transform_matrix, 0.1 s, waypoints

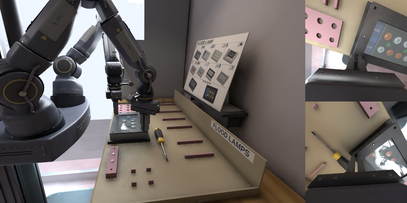R 433 -89 67, 0 0 -100, -81 59 0, 7. L 300 115 65, 0 0 -100, 24 -97 0, 10. Base. Camera 369 -672 365, 15 94 -30, 99 -15 2
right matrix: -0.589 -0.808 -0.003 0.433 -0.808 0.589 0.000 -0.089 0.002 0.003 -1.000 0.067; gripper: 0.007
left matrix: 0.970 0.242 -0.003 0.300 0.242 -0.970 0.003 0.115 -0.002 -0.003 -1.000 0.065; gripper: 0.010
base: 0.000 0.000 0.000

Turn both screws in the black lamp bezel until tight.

right matrix: -0.547 -0.837 0.001 0.433 -0.837 0.547 -0.002 -0.089 0.001 -0.002 -1.000 0.067; gripper: 0.017
left matrix: 0.957 0.291 -0.004 0.300 0.291 -0.957 0.002 0.116 -0.003 -0.003 -1.000 0.065; gripper: 0.015
